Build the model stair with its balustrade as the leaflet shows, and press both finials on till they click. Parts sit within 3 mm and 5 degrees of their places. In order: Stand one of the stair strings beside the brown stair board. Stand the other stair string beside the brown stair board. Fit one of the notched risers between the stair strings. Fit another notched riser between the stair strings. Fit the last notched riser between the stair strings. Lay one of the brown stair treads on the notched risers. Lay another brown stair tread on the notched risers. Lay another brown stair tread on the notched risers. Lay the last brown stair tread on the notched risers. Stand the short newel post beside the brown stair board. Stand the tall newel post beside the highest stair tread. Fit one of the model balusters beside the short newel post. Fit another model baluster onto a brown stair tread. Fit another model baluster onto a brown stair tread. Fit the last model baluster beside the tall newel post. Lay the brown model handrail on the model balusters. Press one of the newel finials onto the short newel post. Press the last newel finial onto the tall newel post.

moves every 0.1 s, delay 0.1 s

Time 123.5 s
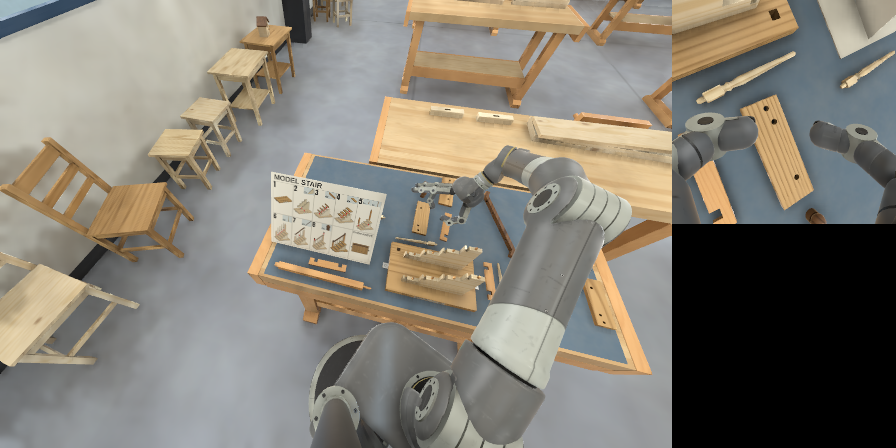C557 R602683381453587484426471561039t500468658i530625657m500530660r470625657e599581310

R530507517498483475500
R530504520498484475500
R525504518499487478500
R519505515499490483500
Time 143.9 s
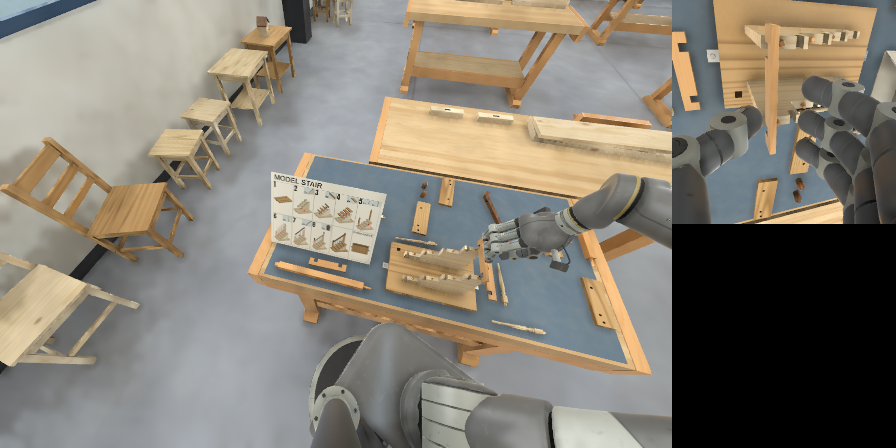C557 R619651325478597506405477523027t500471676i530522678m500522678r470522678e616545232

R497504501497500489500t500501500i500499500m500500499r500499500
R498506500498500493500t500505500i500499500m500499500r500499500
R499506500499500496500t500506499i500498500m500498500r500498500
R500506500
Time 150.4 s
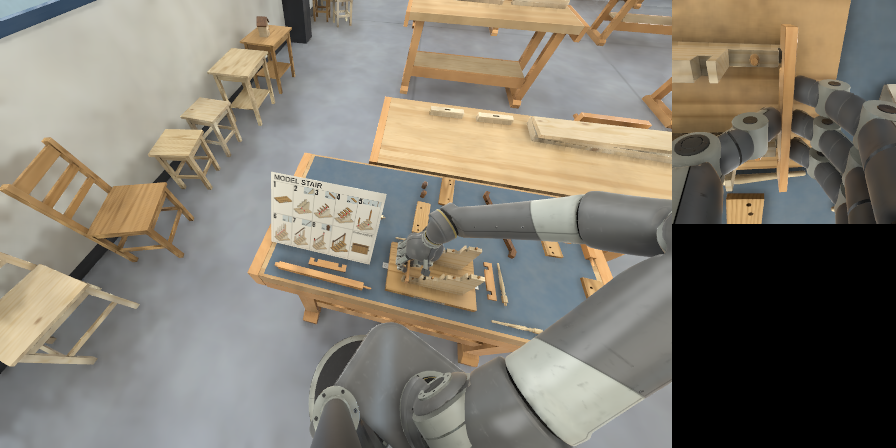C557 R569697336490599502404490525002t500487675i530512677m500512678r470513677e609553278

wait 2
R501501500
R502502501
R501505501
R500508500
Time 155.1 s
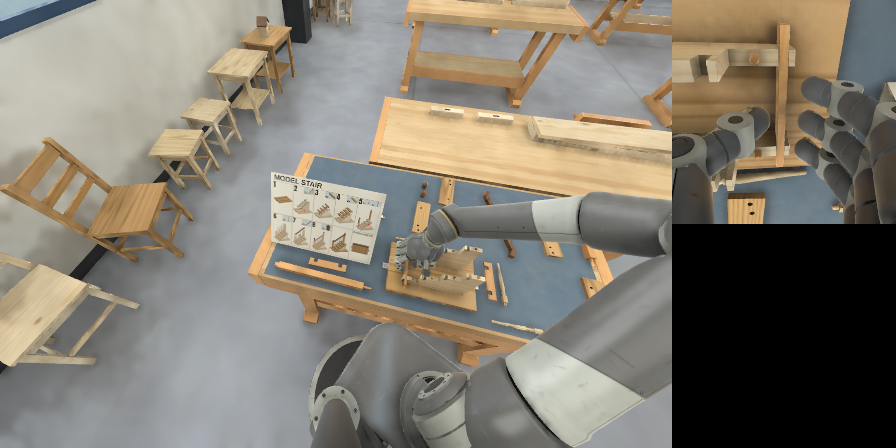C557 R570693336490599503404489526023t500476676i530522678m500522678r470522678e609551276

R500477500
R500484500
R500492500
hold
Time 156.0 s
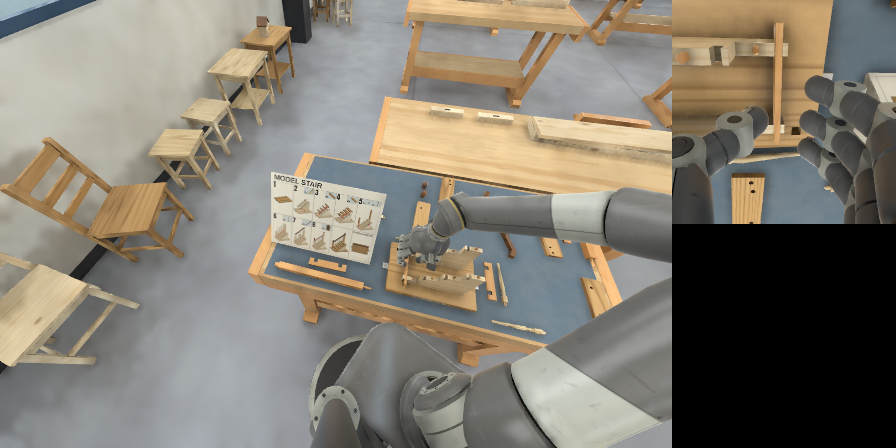C557 R569685336489599503404489526042t500467679i530539683m500533681r470539683e608547271

Rt500444498i500583476m500552498r500583476
Rt500455493m500540494
Rt500476494i500525483
Rt500488496i500511491r500511491
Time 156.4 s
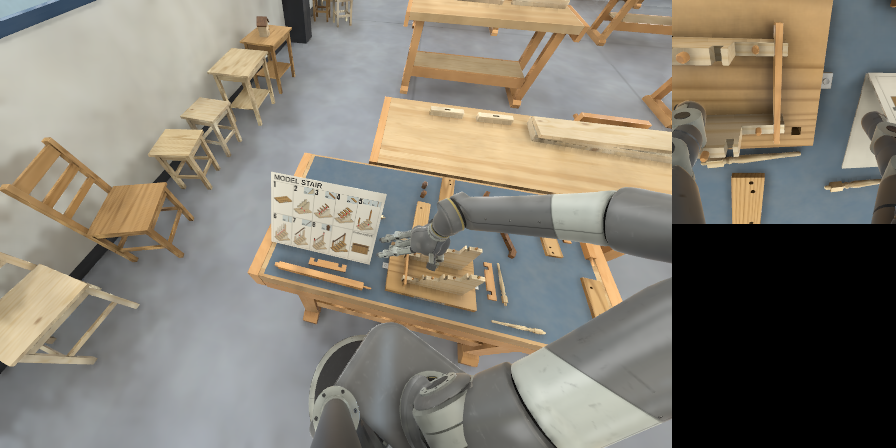C557 R569685336489599503404489526152t500412678i530620661m500587679r470619661e608547271

hold
R500499500t500502499m500497500
R500495500t500511499m500489499
R500489500m500489499
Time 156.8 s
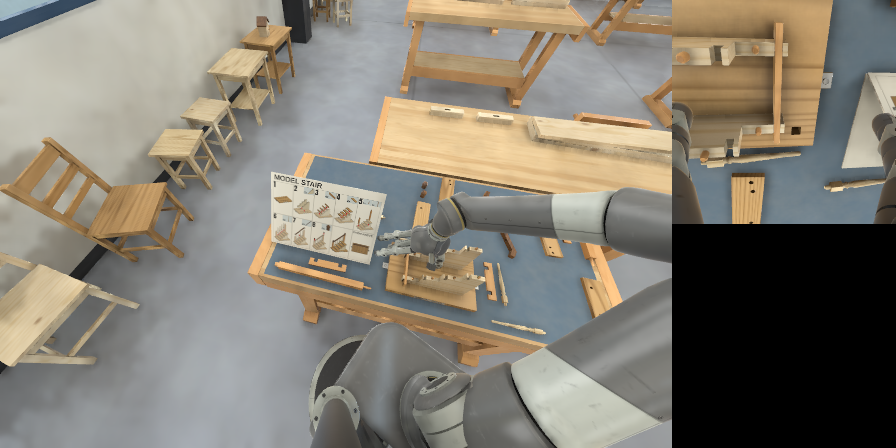C557 R569685336489599503404489526149t500413677i530625656m500585679r470624657e607547270

R500479500t500510499m500490499
R500471500t500508500m500489500e497489481
R500467500t500507500m500487500
R501467500t500507500m500487500
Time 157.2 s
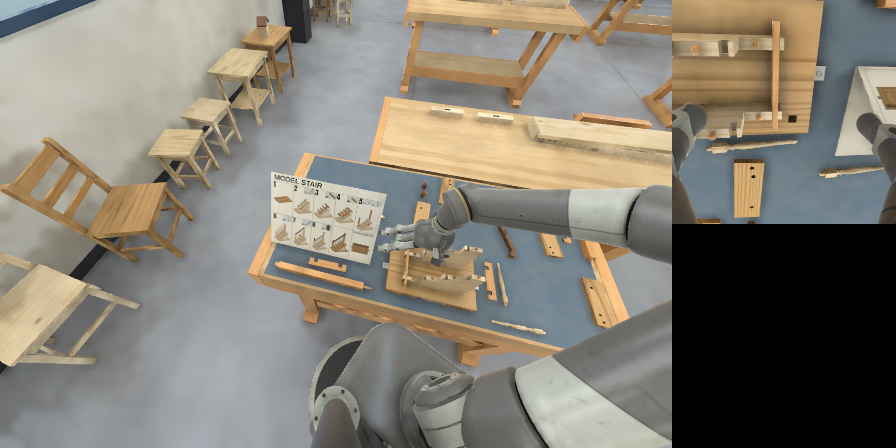C557 R569673336490599503404489526123t500424676i530625656m500570678r470624657e605542263

R500475500t500507499m500488500
R500486500t500507499m500487500
R500494500t500507499m500487500
Rt500508500m500488500
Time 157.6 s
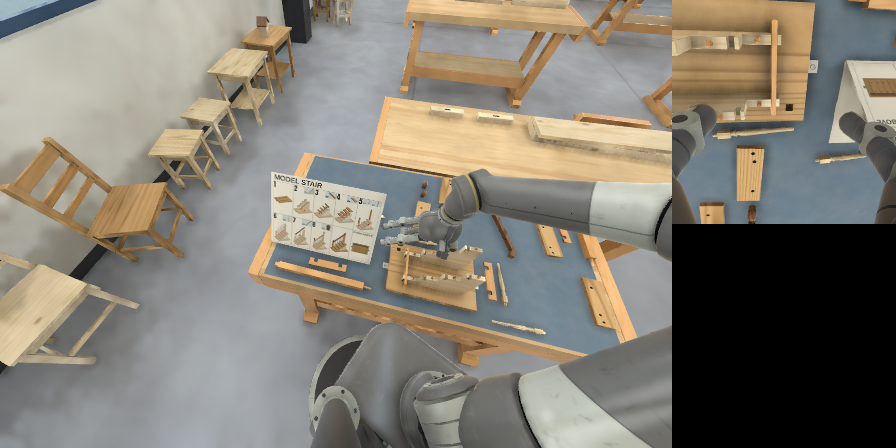C557 R570665336489599503404489526099t500432676i530625656m500555678r470624657e603539258

R500500500t500509500m500488494
Rt500510500m500488488
Rt500510500m500487483
Rt500510500m500489488 B497500500
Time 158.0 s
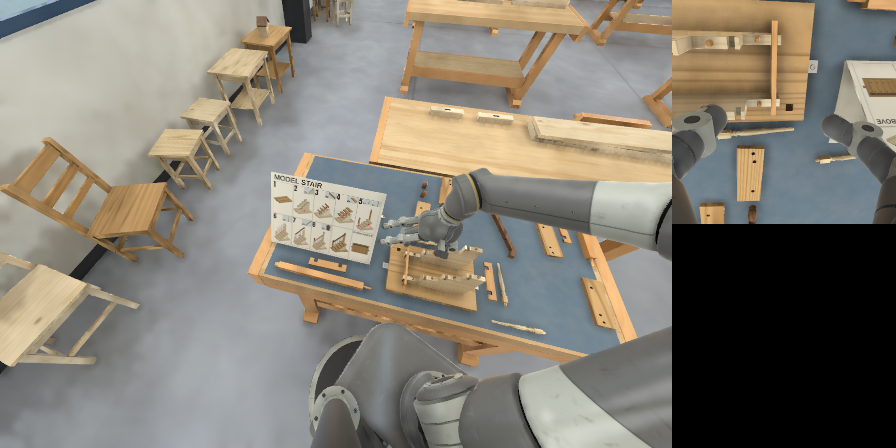C557 R570665336489599503404489526073t500442676i530625656m500538667r470624657e603539258

Rt500510500m500496494 B487500500
Rt500512493m500497498 B473500501
R498499497501500500500t500512489m500498499 B459500501
Rt500511485 B450500501
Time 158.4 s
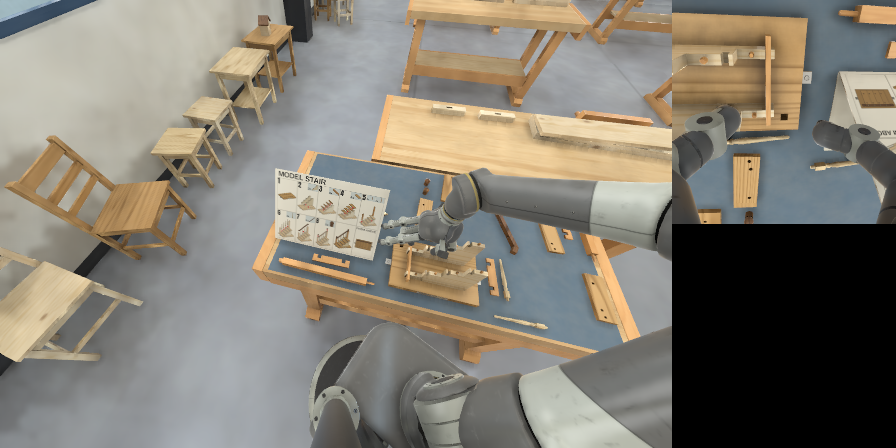C557 R569666336489599503404489526053t500456671i530625656m500532660r470624657e603539258

Rt500512488 B447500501
Rt500507498i500498502m500493498r500498502 B451500502
Rt500496504i500499500m500499500r500501500 B460500501
Rt500498500 B473500501
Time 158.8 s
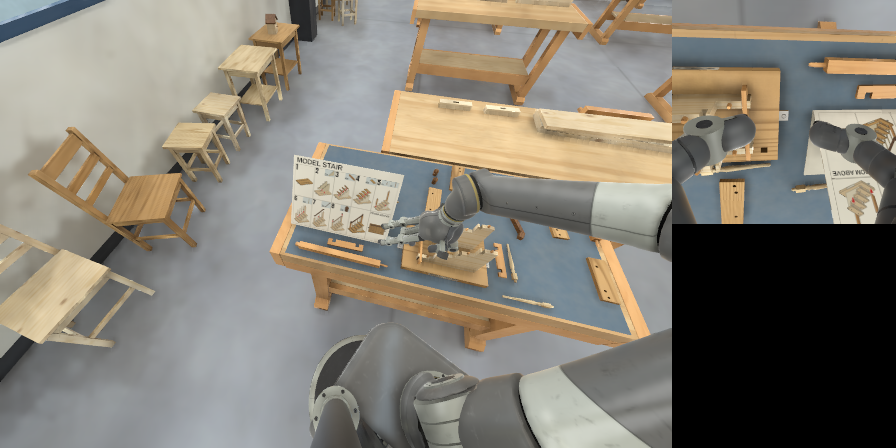C557 R570665336489599503404489526040t500465662i530625657m500528659r470624657e604539258

Rt500501496m500503501 B488500500
Rt500504495 B498500495
Rt500504497 B501500487
Rt500504499i500503497m500490497r500497503 B501500478
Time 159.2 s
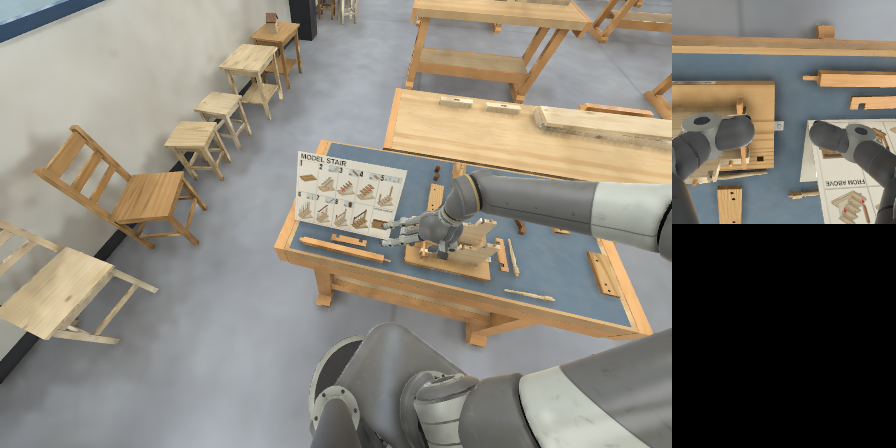C557 R570666336489599503404489526041t500466658i530619662m500530660r470625656e603539257

R500499499t500502499i500503497m500501500r500499500 B500500469
Ri500503497m500502501 B500500460
R501500500i500507494r500501499 B500500453
Rr500505496 B500500446
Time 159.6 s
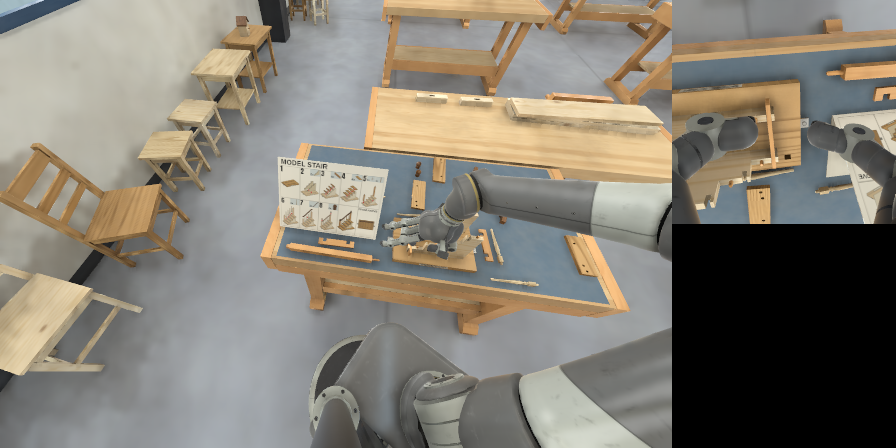C557 R570665336489599503404489526039t500468658i530618663m500530660r470621661e603539258

Rr500505496 B500500439
Ri500503497 B500500433
R501500500 B500500429
B500500425
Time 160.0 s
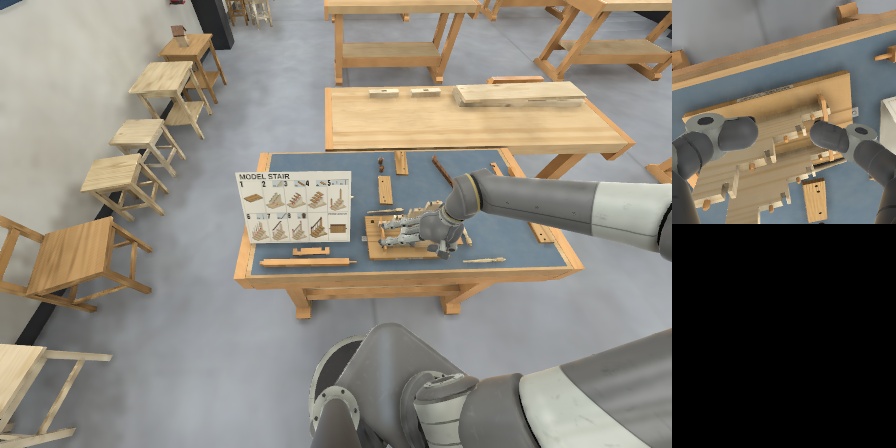C557 R570665336489599503404489526039t500468657i530623659m500531660r470624658e603539258

Ri500503497 B500500422
B500500421
B500500420
B500500420
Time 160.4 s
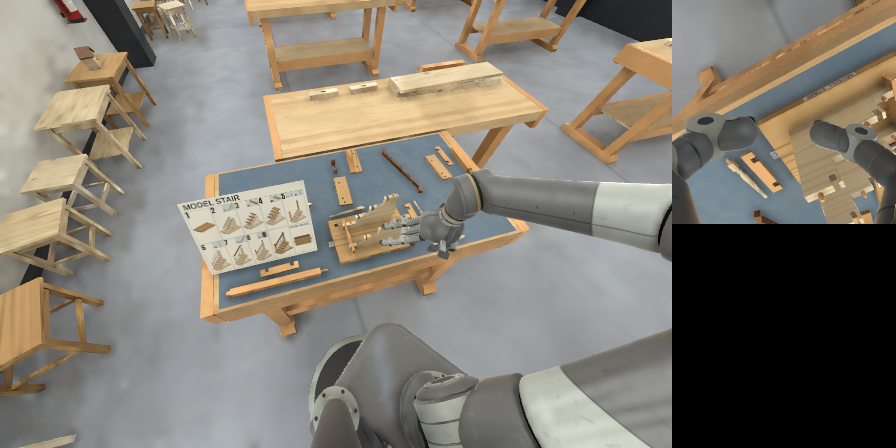C557 R570665336489599503404489526039t500468657i530622659m500531660r470624658e604539258

B500500422
B500500425
B500500428
B500500432
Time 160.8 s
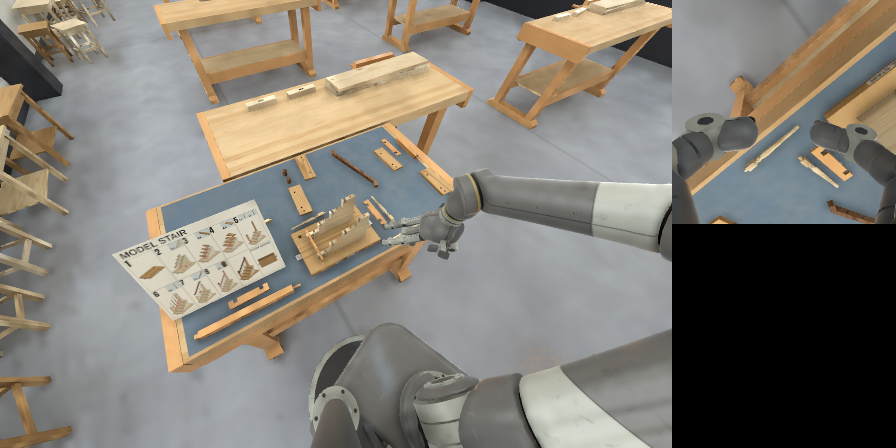C557 R570665336489599503404488526039t500468657i530622659m500531660r470624658e604539258

B500500438
B500500444
B500500451
B500500458
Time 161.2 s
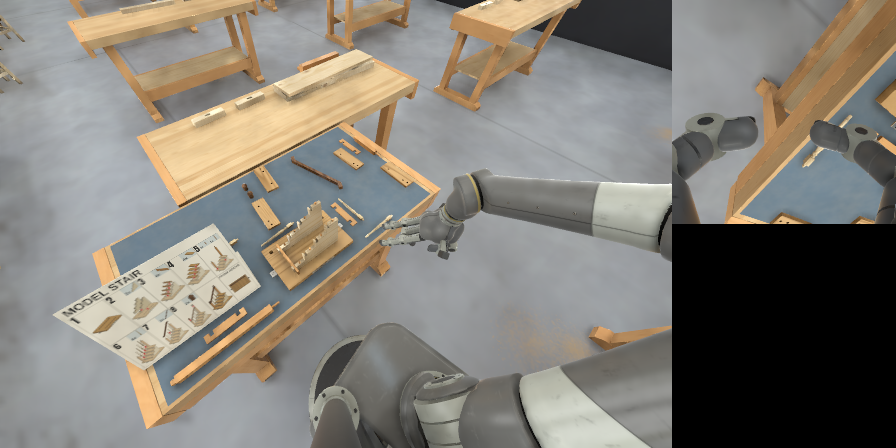C557 R570665336489599503404488526039t500468657i530622659m500531660r470624658e604539258

R499500500 B500500467
B500500476
B500500485
R499500500 B500500493
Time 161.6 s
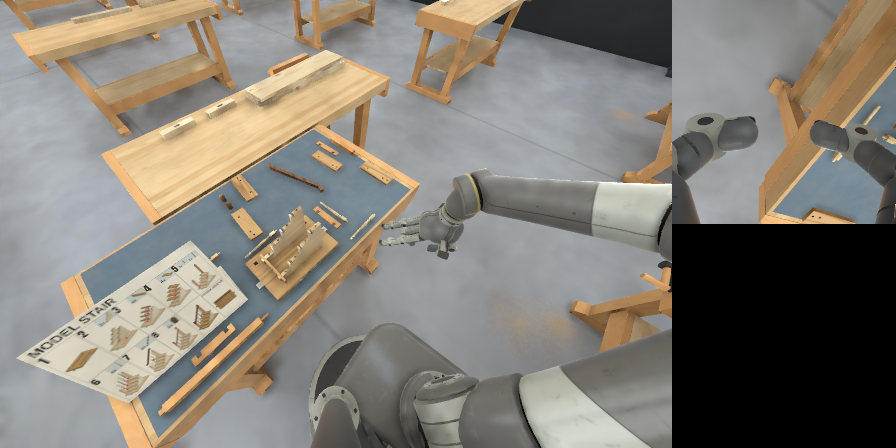C557 R570665336489599503404488526039t500468657i530622659m500531660r470624658e603539258

B502500498
B506500500
B510500501
B514500501
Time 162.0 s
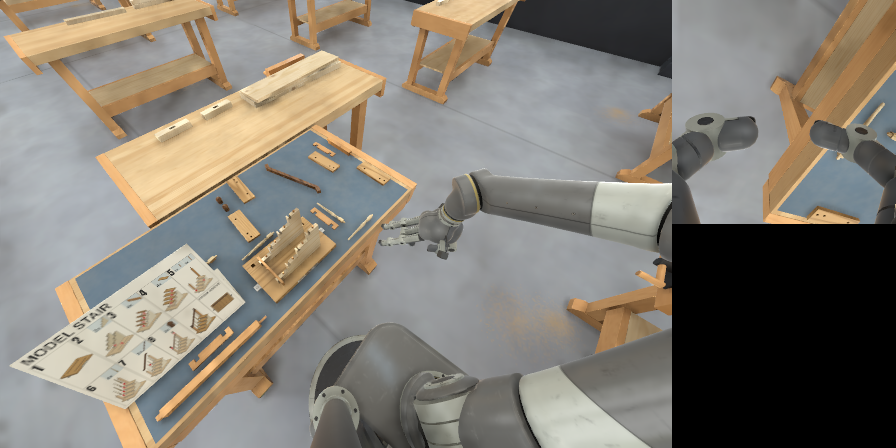C557 R570665336489599503404489526039t500468657i530622659m500531660r470624658e603539258

B519500500
B523500500
B527500500
B531500500
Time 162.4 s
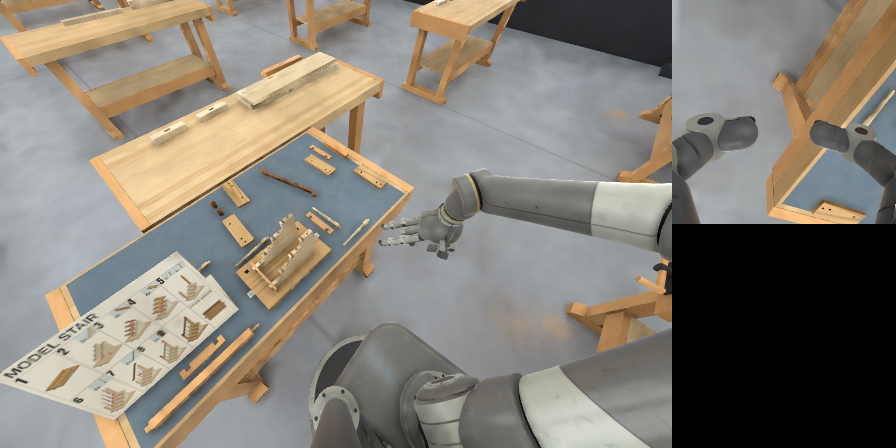C557 R570665336489599503404489526039t500468657i530622659m500531660r470624658e603539258

B535500500
B539500500
B543500499
B546500499
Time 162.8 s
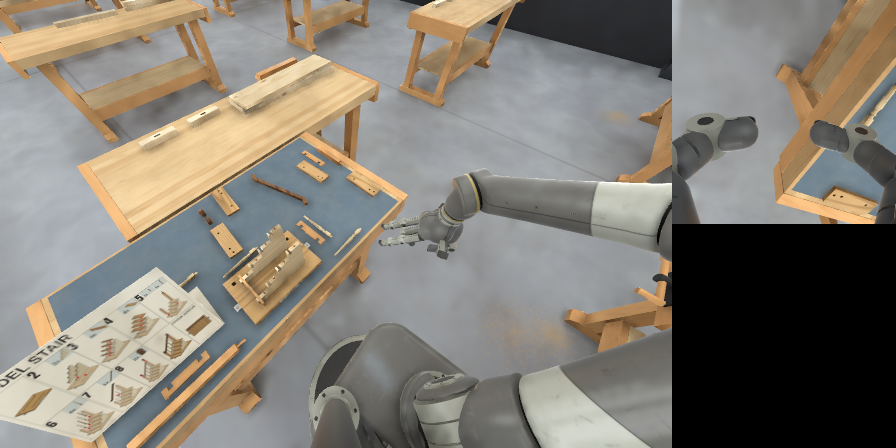C557 R570665336489599503404489526039t500468657i530622659m500531660r470624658e603539258

B550500499
B553500500
B556500500
B558500499
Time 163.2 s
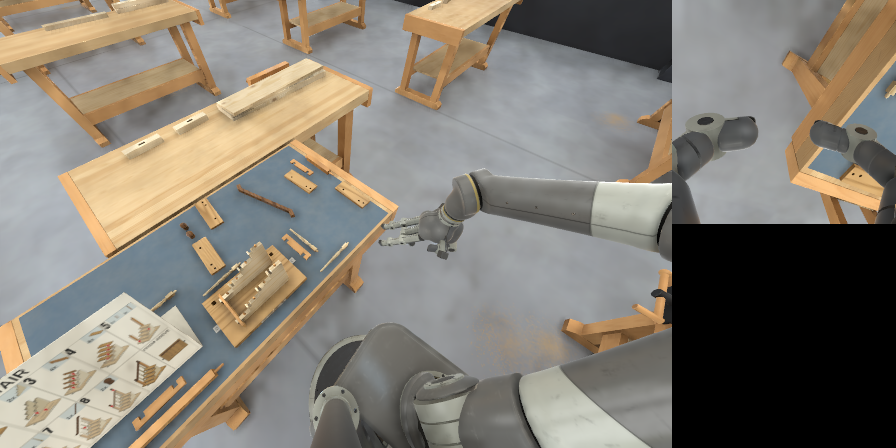C557 R570665336489599503404489526039t500468657i530622659m500531660r470624658e603539258

B561500499
B563500499
B566500499
B568500499
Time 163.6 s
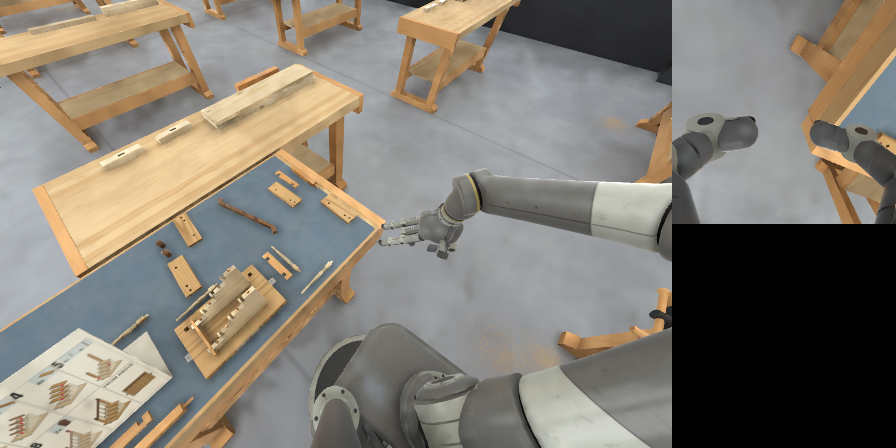C557 R570665336489599503404489526039t500468657i530622659m500531660r470624658e603539258

B569500500
B570500499
B572500499
B573500499
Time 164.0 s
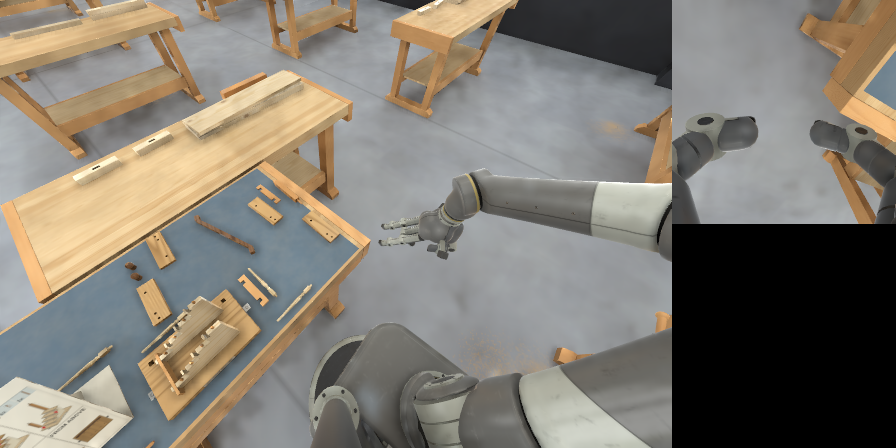C557 R570665336489599503404489526039t500468657i530622659m500531660r470624658e604539258

B573500499
B574500499
B574500500
B574500499
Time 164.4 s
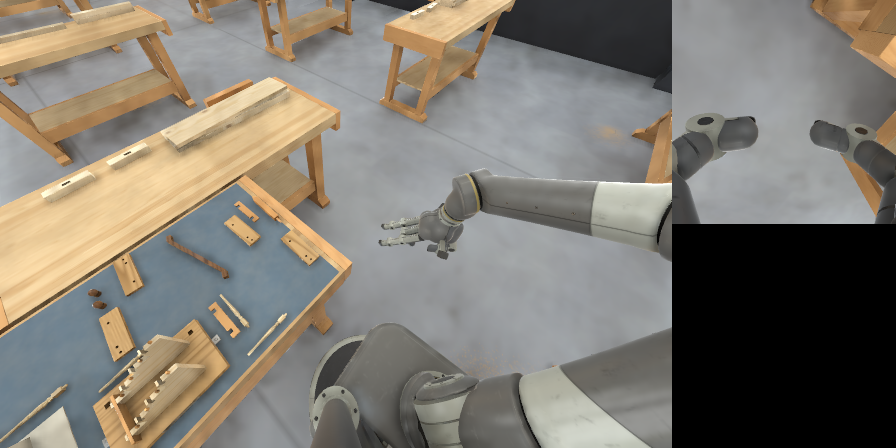C557 R570665336489599503404489526039t500468657i530622659m500531660r470624658e603539258

B574500499
B573500499
B572500499
B571500499
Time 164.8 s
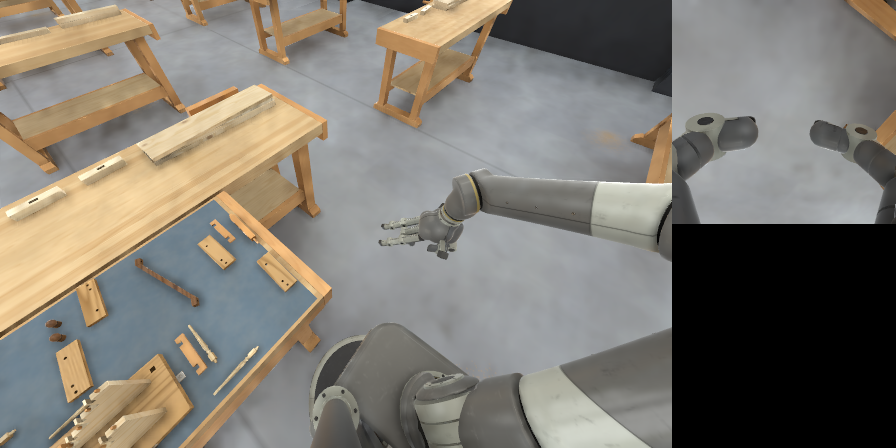C557 R570665336489599503404489526039t500468657i530622659m500531660r470624658e603539258

B570500500
B569500500
B566500499
B564500499
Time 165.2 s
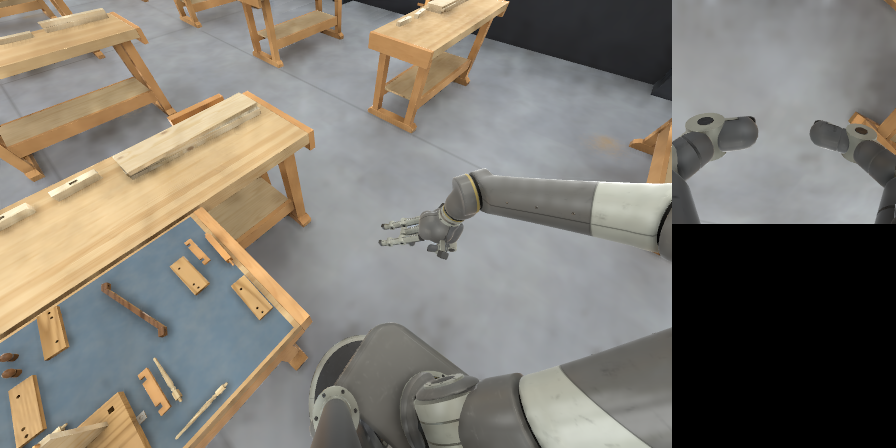C557 R570665336489599503404489526039t500468657i530622659m500531660r470624658e603539258

B562500499
B559500499
B556500499
B554500500
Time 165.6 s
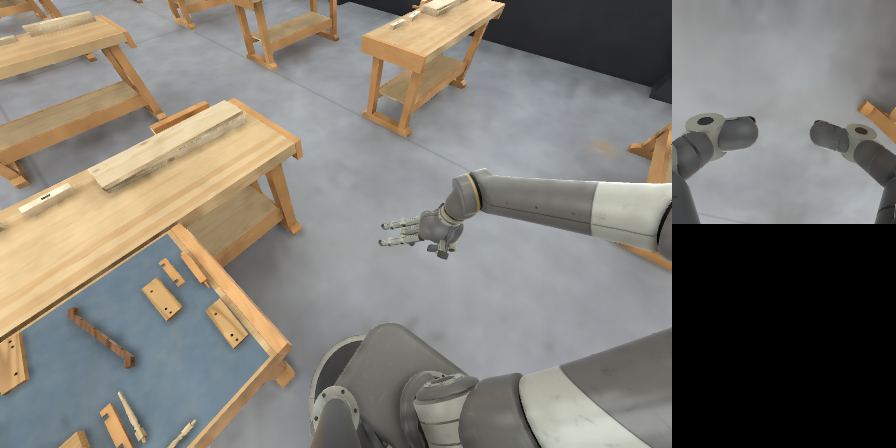C557 R570665336489599503404489526039t500468657i530622659m500531660r470624658e603539258

B551500500
B547500500
B544500499
B541500499
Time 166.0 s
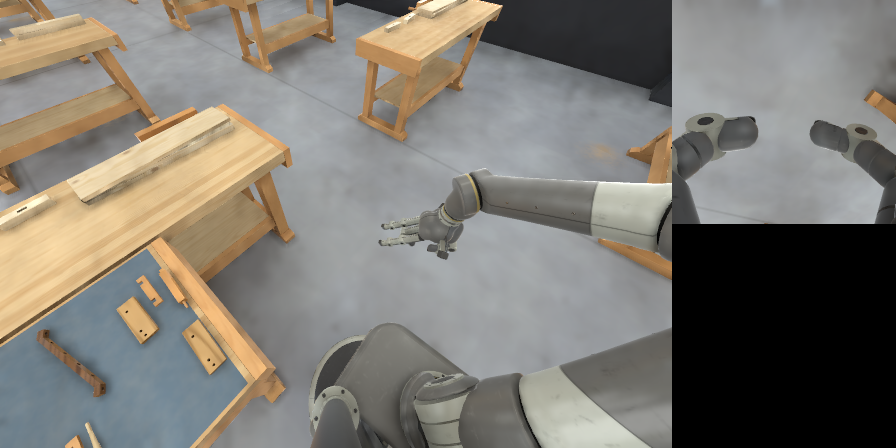C557 R570665336489599503404489526039t500468657i530622659m500531660r470624658e603539258

B537500500
B532500500
B528500500
B524500499
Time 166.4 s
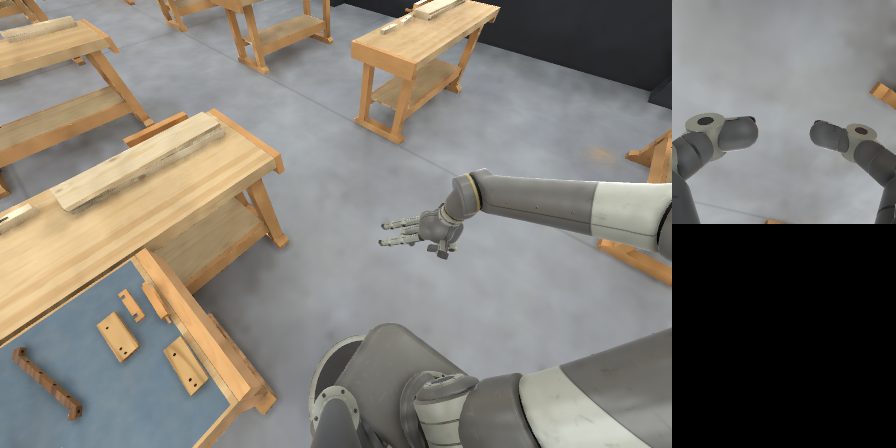C557 R570665336489599503404489526039t500468657i530622659m500531660r470624658e603539258

B520500500
B516500500
B512500500
B508500500
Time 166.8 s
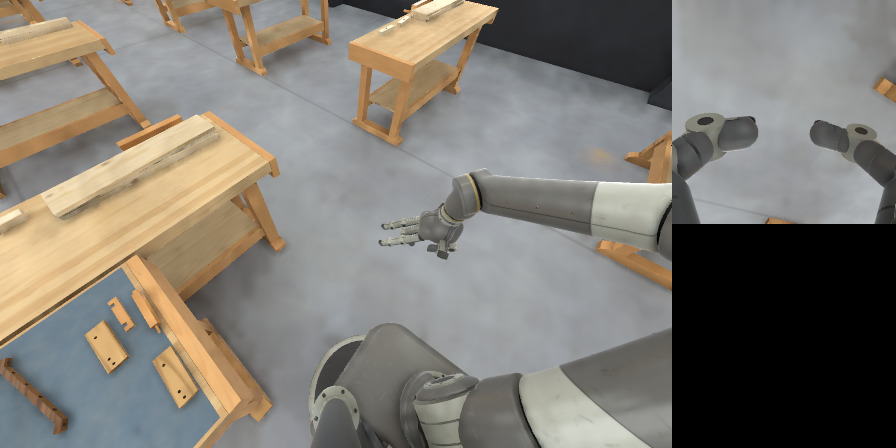C557 R570665336489599503404489526039t500468657i530622659m500531660r470624658e603539258

hold
B500500503
B499500510
B500500518
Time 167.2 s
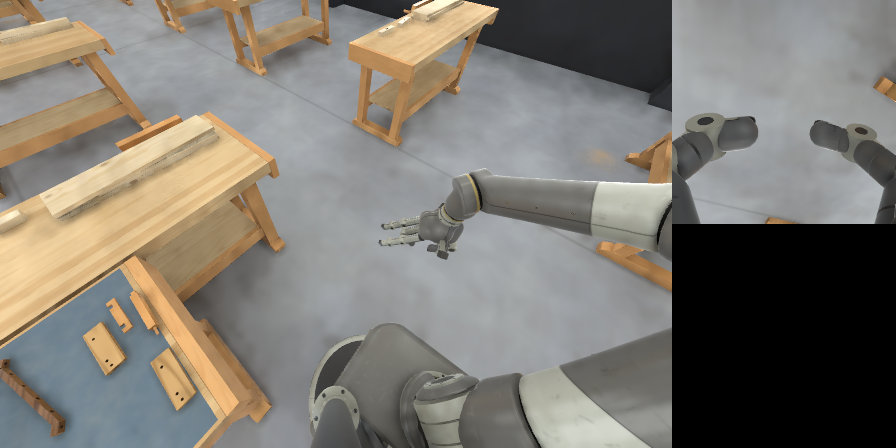C557 R570665336489599503404489526039t500468657i530622659m500531660r470624658e603539258

B500500525
B500500532
R499500500 B500500538
B500500545
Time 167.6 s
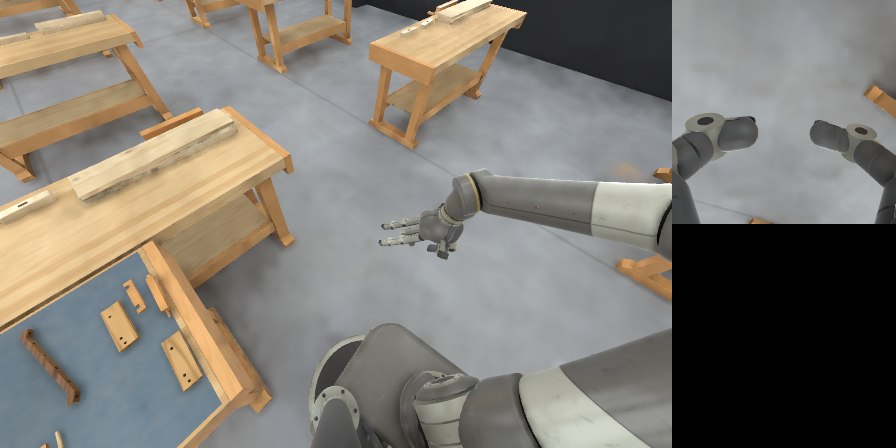C557 R569665336489599503404489526039t500468657i530622659m500531660r470624658e603539258

B500500551
R499499500 B500500556
B500500561
B500500566
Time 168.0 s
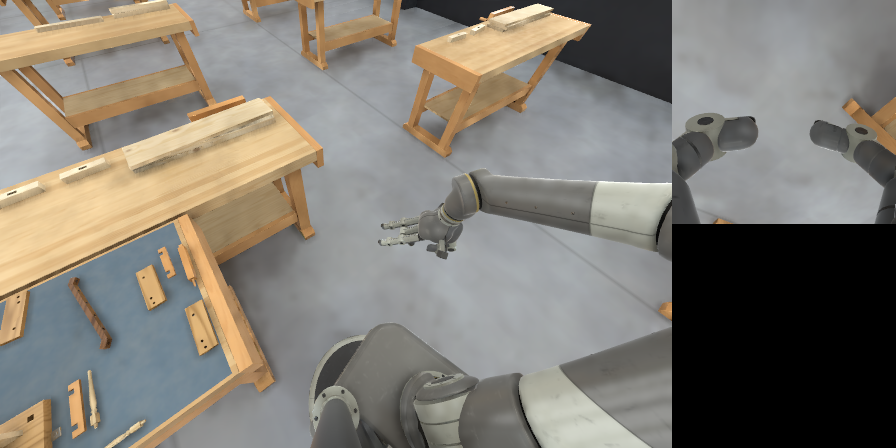C557 R569665336489599503404489526039t500468657i530622659m500531660r470624658e603539258

B500500571
B500500574
B500500577
B500500579
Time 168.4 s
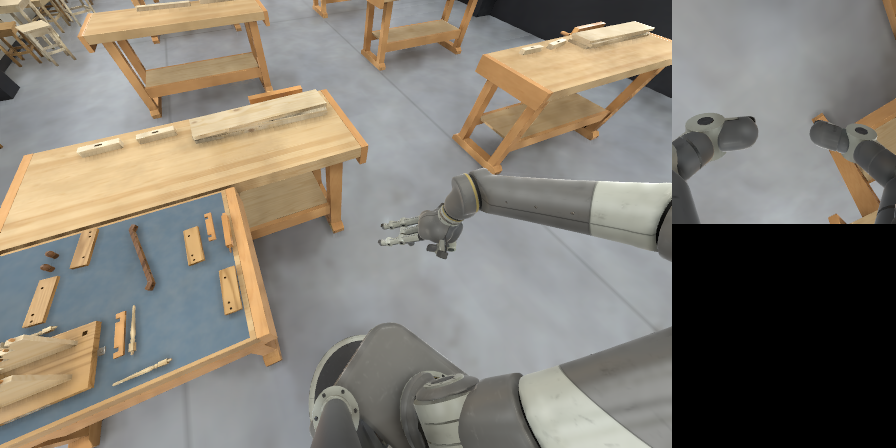C557 R569665336489599503404489526039t500468657i530622659m500531660r470624658e603539258

B500500581
B500500582
B500500582
B500500582
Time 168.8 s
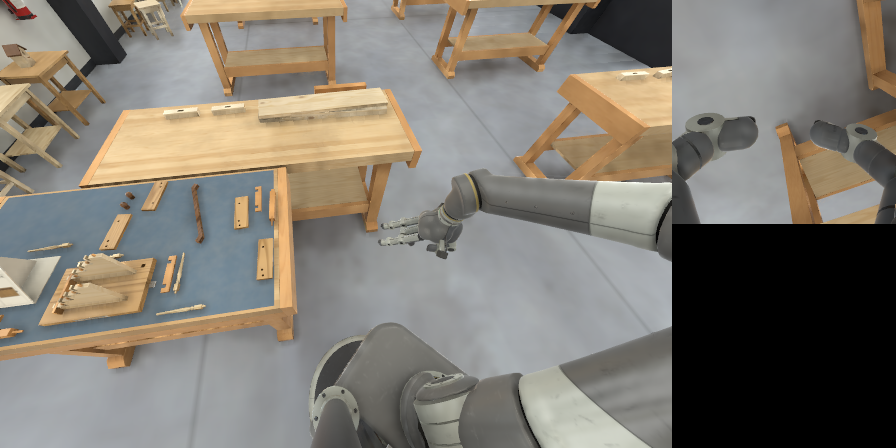C557 R569665336489599503404489526039t500468657i530622659m500531660r470624658e603539258

B500500581
B500500580
B500500577
B500500574
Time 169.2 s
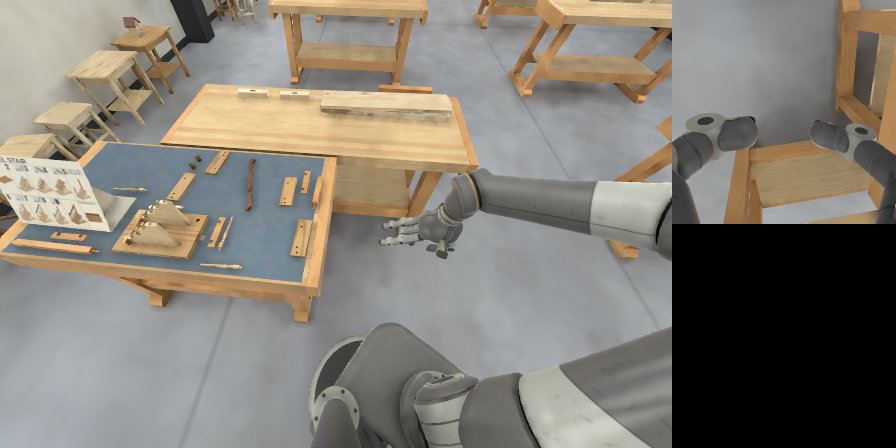C557 R569665336489599503404489526039t500468657i530622659m500531660r470624658e603539258

B500500571
B500500567
B500500562
B500500556
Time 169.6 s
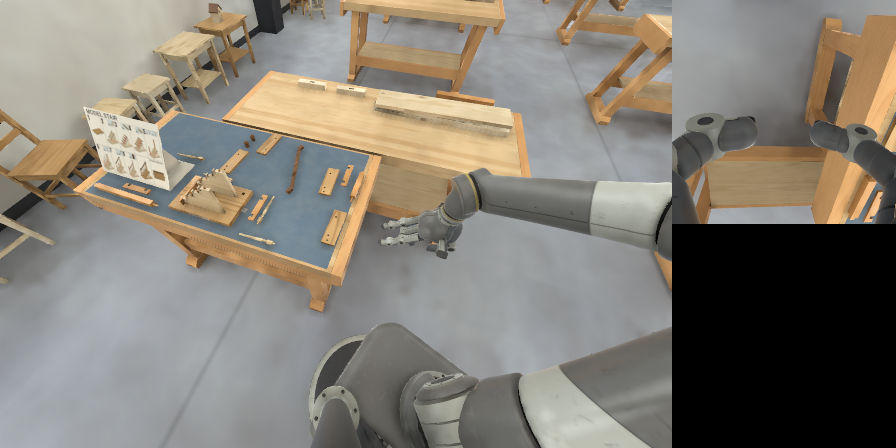C557 R569665336489599503404489526039t500468657i530622659m500531660r470624658e603539258

B500500551
B500500545
B500500539
B500500532
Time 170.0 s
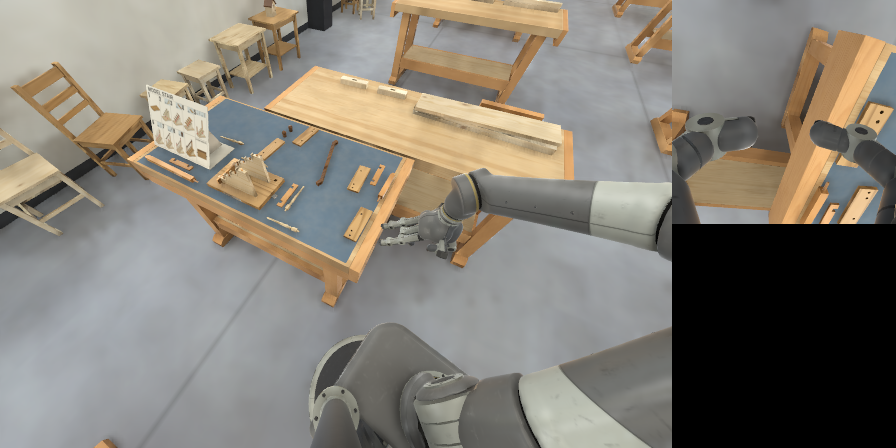C557 R569665336489599503404489526039t500468657i530622659m500531660r470624658e603539258

R501500499 B500500524
B500500517
R501500500 B500500510
hold
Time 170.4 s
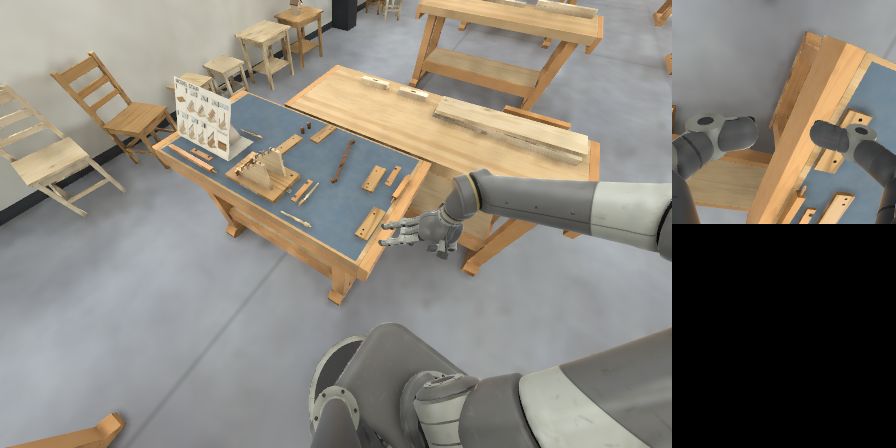C557 R569665336489599503404489526039t500468657i530622659m500531660r470624658e603539258

hold
hold
B501500500
B508500498
B518500496
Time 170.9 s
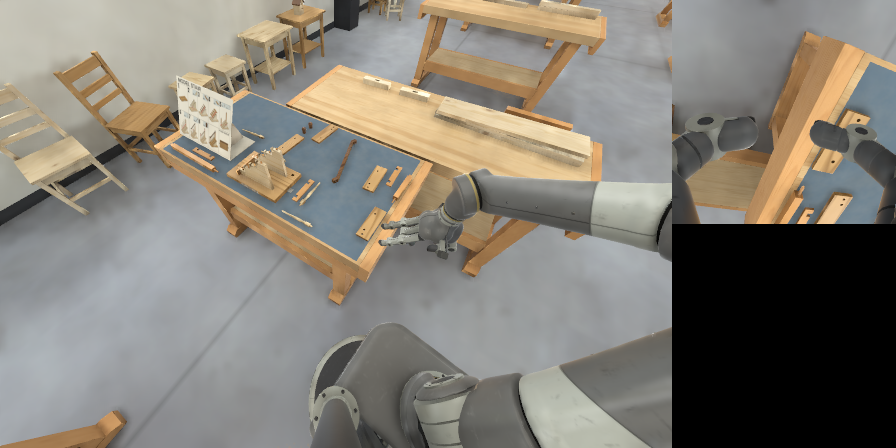C557 R570665336489599503404489526039t500468657i530622659m500531660r470624658e604539259

B529500493
B540500490
B549499488
B555499487
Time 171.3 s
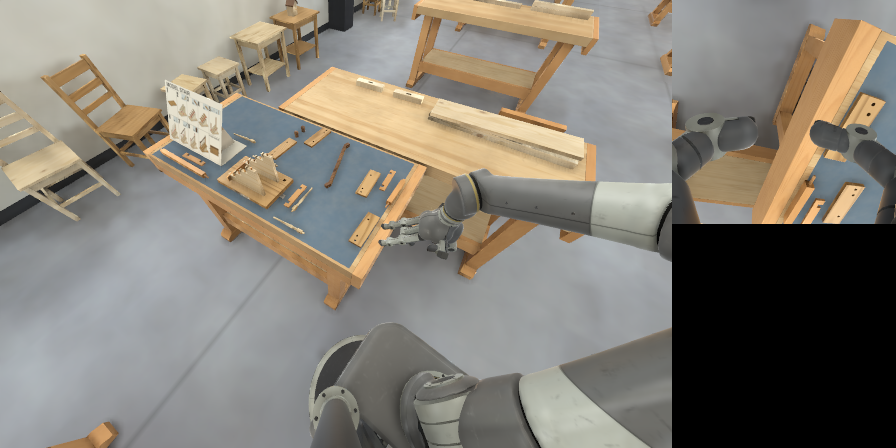C557 R570665336489599503404489526039t500468657i530622659m500531660r470624658e606539260

B560499487
B564499486
B565499485
B564499485
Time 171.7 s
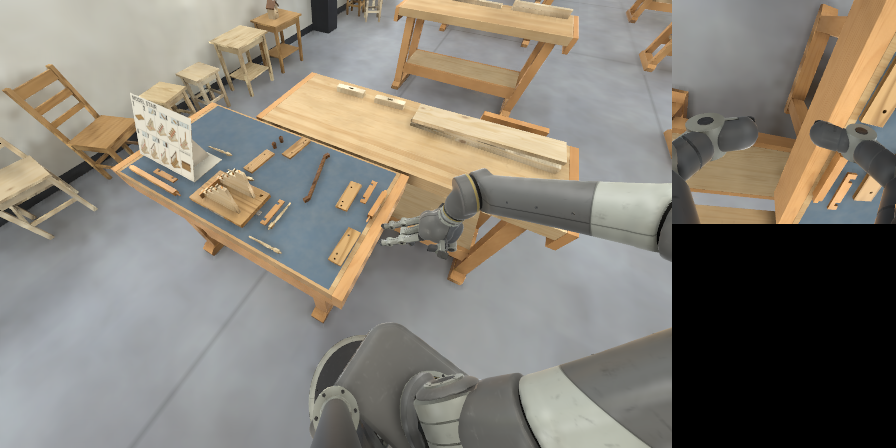C557 R570665336489599503404489526039t500468657i530622659m500531660r470624658e606539260

B560499486
B555499488
B548500490
B540500492
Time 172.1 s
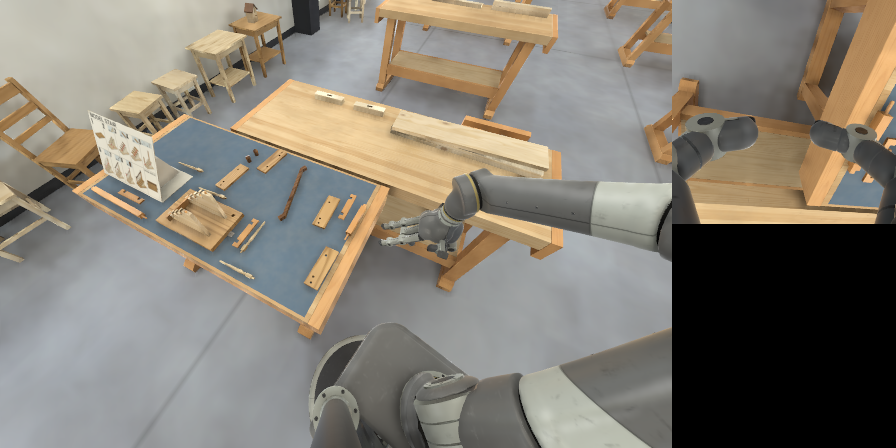C557 R569665336489599503404489526039t500468657i530622659m500531660r470624658e605539260

B529500492
B518500494
B508500498
hold
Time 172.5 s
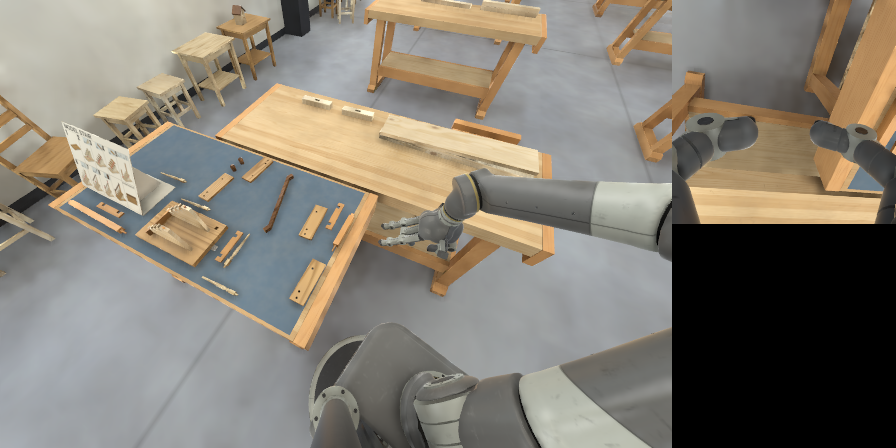C557 R569665336489599503404488526039t500468657i530622659m500531660r470624658e603539258

hold
hold
hold
R498501502500503500500
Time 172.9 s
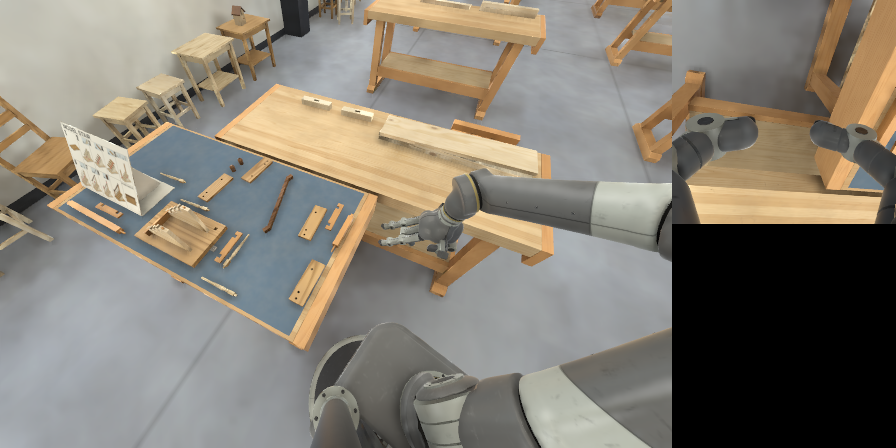C557 R569665336489599503404489526039t500468657i530622659m500531660r470624658e603539258

R494501503499507500500
R490502506499512499500
R486503509498517499500
R482504513498523499500
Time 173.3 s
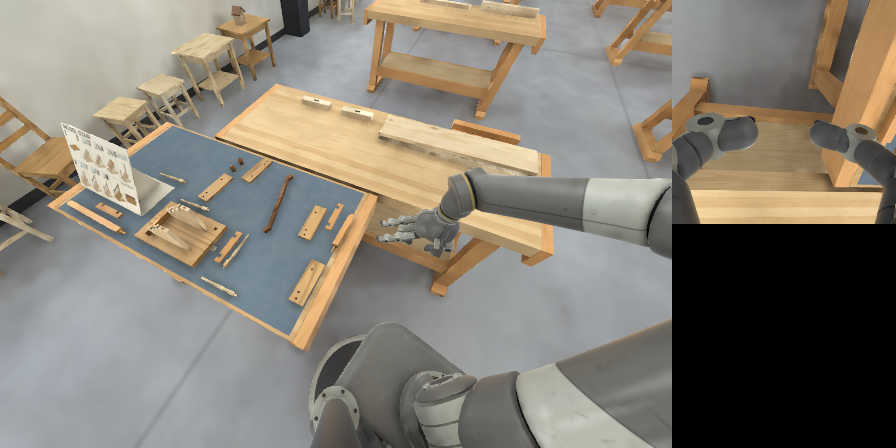C557 R566666338490599503409490539039t500468657i530622659m500531660r470624658e599538263

R479505515498528499500
R476506516497530500500
R476506516497530500500
R477506516497530500500
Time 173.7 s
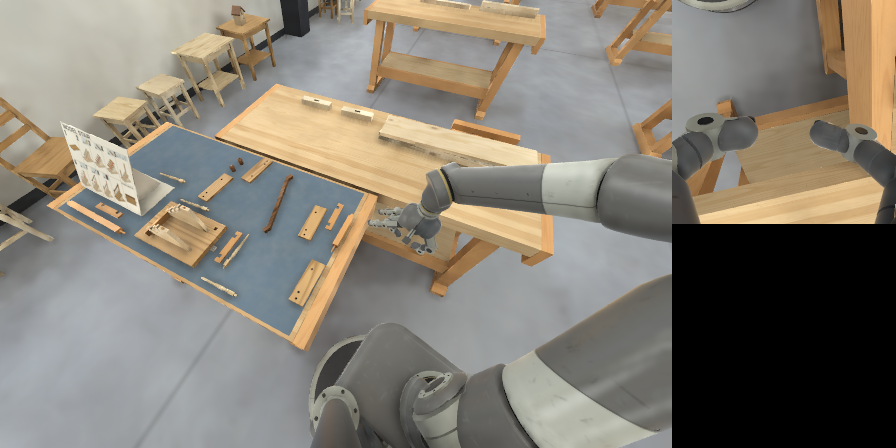C557 R557669345492600502433493574039t500468657i530622659m500531660r470624658e591538274

R477505516498530501500
R476505515498530501500e487505519
R476505515498530501500
R477506516498530502500
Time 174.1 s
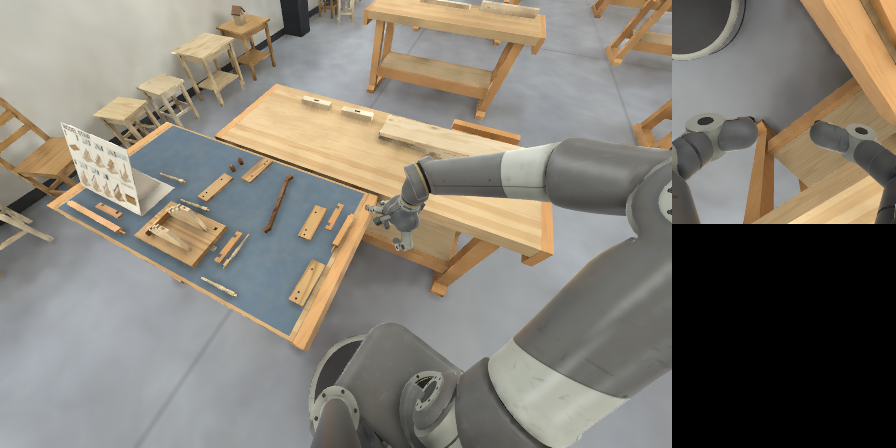C557 R546671352492600501475497597039t500468657i530622659m500531660r470624658e584540283

R477506516498530503500
R477506516498531503500
R477506516499531502500
R475506516499532503500
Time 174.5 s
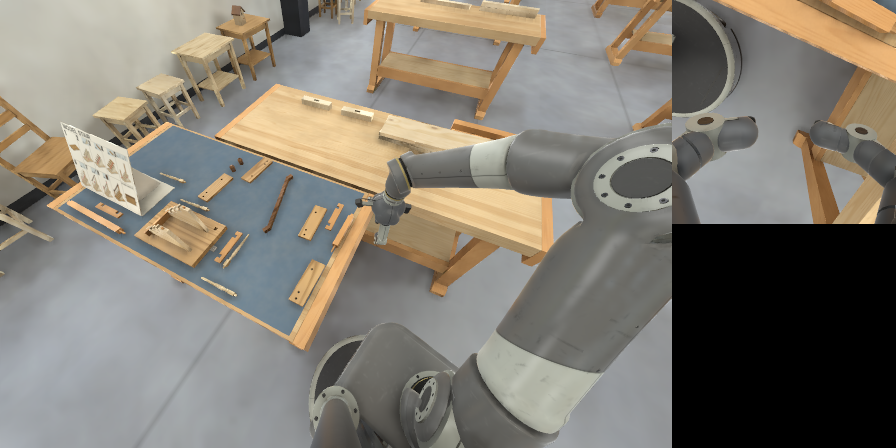C557 R536674359489599501522501597039t500468657i530622659m500531660r470624658e576543291

R474506516499533503500
R475506517500532503500
R476506516501531503500
R477506515501531503500
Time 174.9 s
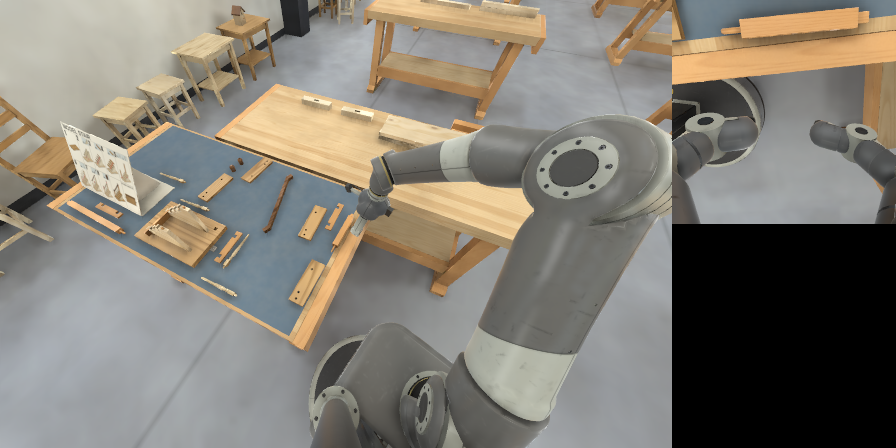C557 R525677367487599506566504575039t500468657i530622659m500531660r470624658e567545296

R477506515501530504500e480503508
R476505515502530503500e478503507
R476506515502530503500e473502505
R476505515502530503500e468502504
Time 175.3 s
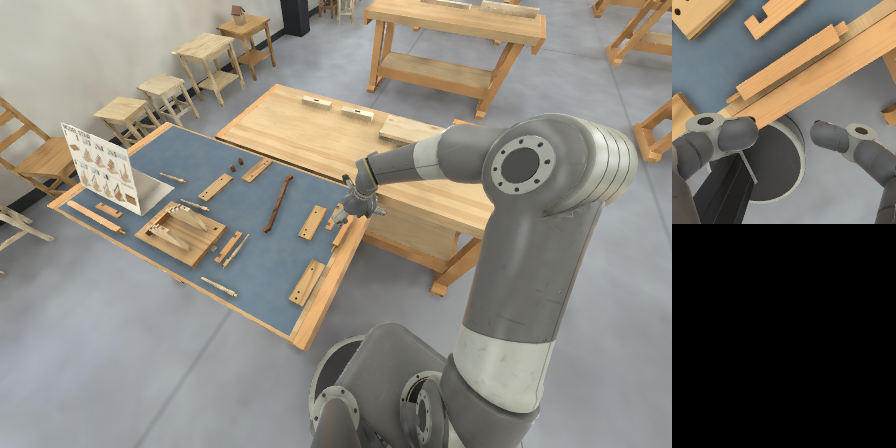C557 R514680373487598513593508536039t500468657i530622659m500531660r470624658e556546300

R476505515502531503500e465502503
R477506515503530502500e463503502
R477507514503529501500e461505501
R480508512503525501500
